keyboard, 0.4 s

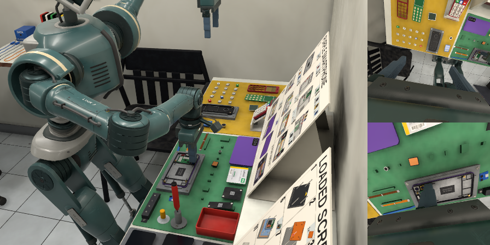R -19 722 994, -1 100 -1, -30 -1 -95, 0. L 70 439 1369, 0 100 0, -29 0 -96, 110. Base. Camera 759, -3 51 86, 100 7 0

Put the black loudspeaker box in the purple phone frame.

R> d13 r3 z31
